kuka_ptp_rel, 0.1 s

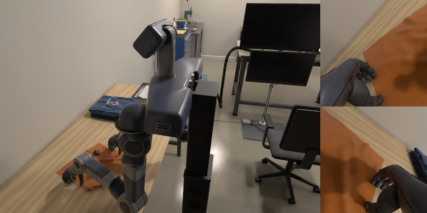R joints -35 -15 21 106 -17 -60 38, 403 -202 17, 1 0 -100, 96 -29 1, 42, tips 15 18 124, 21 75 125, 4 76 125, -13 76 122, -27 78 109. L joints 13 9 -34 87 2 -56 5, 494 72 18, 2 -1 -100, -96 29 -2, 42, tips 15 -18 124, 21 -76 126, 4 -76 125, -13 -76 122, -27 -78 109. Torso joints 681. Base. Camera -158 763 927, 24 -84 -48, -96 -27 -1

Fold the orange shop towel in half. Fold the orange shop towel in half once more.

R: PTP_REL {A1 0.00, A2 -0.07, A3 -0.07, A4 -0.12, A5 -0.07, A6 0.15, A7 0.14}
R: GRIP(42.6)
L: PTP_REL {A1 0.03, A2 -0.10, A3 0.02, A4 -0.17, A5 -0.02, A6 0.25, A7 -0.07}
L: GRIP(42.6)
